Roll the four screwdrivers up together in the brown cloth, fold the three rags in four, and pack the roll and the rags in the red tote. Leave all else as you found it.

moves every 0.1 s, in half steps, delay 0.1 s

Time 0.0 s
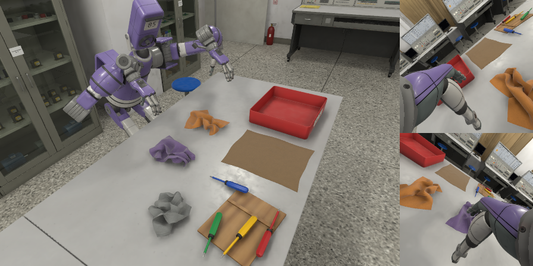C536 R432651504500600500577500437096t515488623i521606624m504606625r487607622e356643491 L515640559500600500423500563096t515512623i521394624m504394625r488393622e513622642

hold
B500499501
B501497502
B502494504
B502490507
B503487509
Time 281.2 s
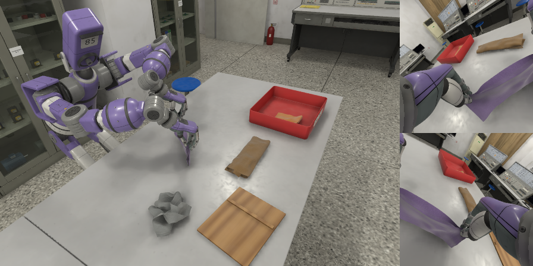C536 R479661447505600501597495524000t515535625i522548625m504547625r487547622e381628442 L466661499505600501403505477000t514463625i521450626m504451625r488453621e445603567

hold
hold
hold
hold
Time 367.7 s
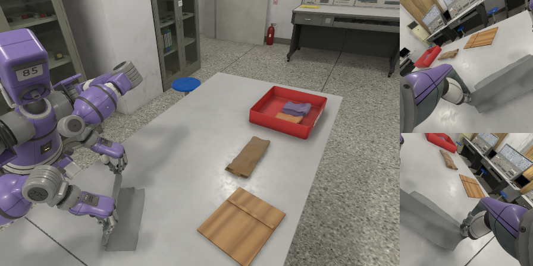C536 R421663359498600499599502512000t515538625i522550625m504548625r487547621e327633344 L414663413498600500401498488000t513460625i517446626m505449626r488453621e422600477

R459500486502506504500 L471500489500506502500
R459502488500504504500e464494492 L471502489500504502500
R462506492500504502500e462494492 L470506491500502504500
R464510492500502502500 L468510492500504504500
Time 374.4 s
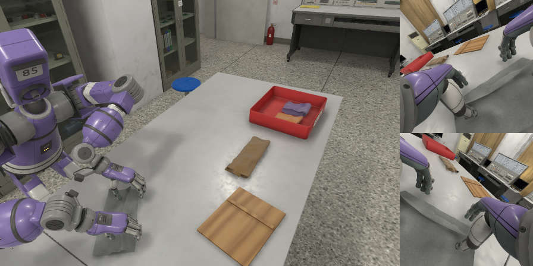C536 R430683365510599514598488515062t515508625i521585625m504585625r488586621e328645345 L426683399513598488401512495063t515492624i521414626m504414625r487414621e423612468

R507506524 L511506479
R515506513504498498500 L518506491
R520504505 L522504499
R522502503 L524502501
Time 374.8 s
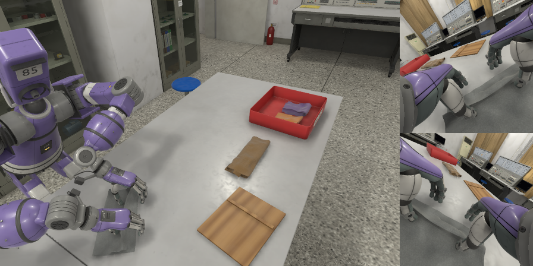C536 R432685368511598518598486517062t515508625i521585625m504585625r488586621e330647346 L429684396514598485401514497063t515492624i521414626m504414625r487414621e423614468

R524500503 L524500503
R524500501 L524502503
R522500503 L522502503
R522500503 L522502501
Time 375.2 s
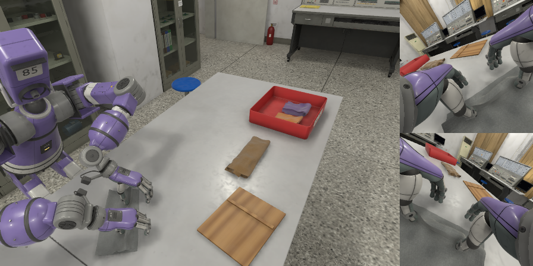C536 R437685369511598518598486517062t515508625i521585625m504585625r488586621e335647348 L434685397514598485401514497063t515492624i521414626m504414625r487414621e424614470

R522500501 L522500503
R522502501 L522500503
R522500503 L522498503
R522498503 L522498501
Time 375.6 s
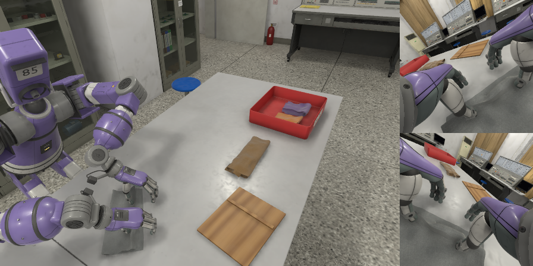C536 R441685369511598518598486517062t515508625i521585625m504585625r488586621e338648349 L438685397514598485401514497063t515492624i521414626m504414625r487414621e425615472

R520490503 L520490501e500490506
R516484501e518486505 L516482501
R512478501e514482503 L512476501
R510478501 L510478502
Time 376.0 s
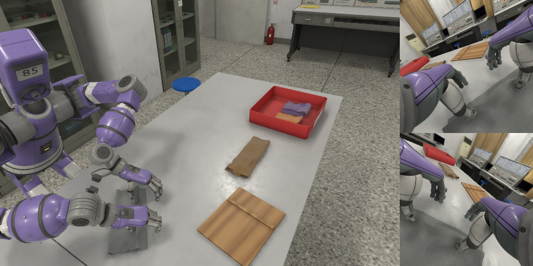C536 R445682370511598518598486517062t515508625i521585625m504585625r488586621e343645351 L442682398514598485401514497063t515492624i521414626m504414625r487414621e425613474

R506486500 L506486502
R502494500
hold
hold
R496504506502498500500 L494504494498502500500
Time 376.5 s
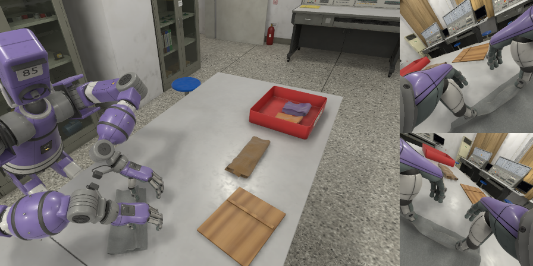C536 R446680370511598518598486517062t515508625i521585625m504585625r488586621e344644351 L443680398514598485401514497063t515492624i521414626m504414625r487414621e425612475

R493508512502496500500 L489508489496504500500
R494512510 L490512492
R496514504 L494516496
R498518500502500500500 L498518500
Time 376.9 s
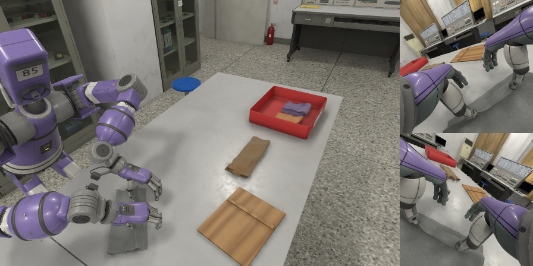C536 R445681372511598519597486519062t515508625i521585625m504585625r488586621e343645351 L442681396514598483401514498063t515492624i521414626m504414625r487414621e425613474

R500518498 L500518502
R502514490498502500500 L501514512
R505508482496502500500 L499508520502498500500
R507502478496502500500 L499502526504496500500
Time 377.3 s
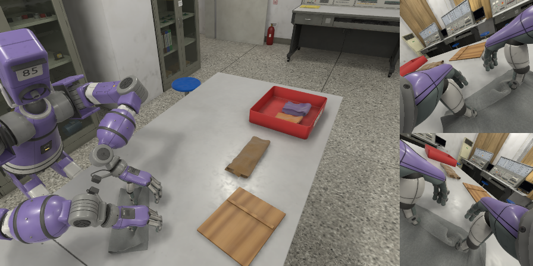C536 R445685370511598519597486518062t515508625i521585625m504585625r488586621e343647351 L441685398514598483401514498063t515492624i521414626m504414625r487414621e426615474

R507502476496504500500 L499502528506496500500e501492510
R507500476496504500500 L499502528506496500500e500488508
R507500474494504500500 L499500528506496500500
R509500474494504500500 L499498528504496500500t499500500
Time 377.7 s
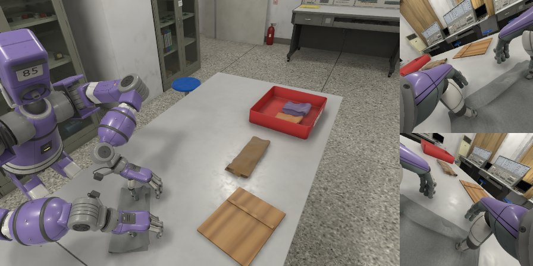C536 R446685366511598516598486516063t516508625i521585625m504585625r488586621e344647352 L441685403514598487401514496063t516492624i521414626m504414625r487414621e426614476

R507502476494504500500 L499500528504496500500
R507500476496504498500 L497502528506496500500
R507500476496504498500 L497500528506496500500
R509500476494504500500 L497498526506496500500
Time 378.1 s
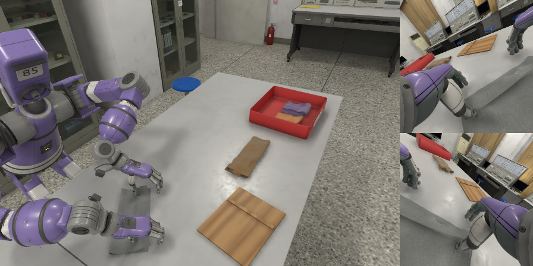C536 R448685360513598512598486514063t515508625i521585625m504585625r488586621e345646353 L440685409514599491401514494063t515492624i521414626m504414625r487414621e427612480

R509496478494504500500 L499496524504496500500
R507486484 L499486520504498500500
R502474492 L499476512
R500468496 L498470504
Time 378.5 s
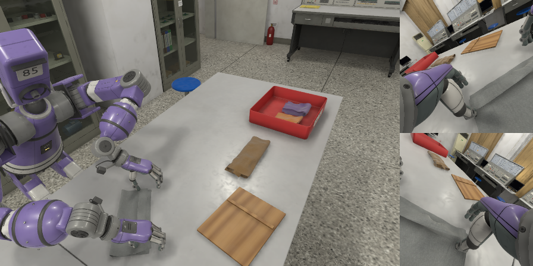C536 R450683356513599509598486512062t515508625i521585625m504585625r488586621e346645353 L440683414515599494401514492063t515492624i521414626m504414625r487414621e427611483

R500474496 L500474502
R500486498 L500484502e496488502
Le496490500
hold
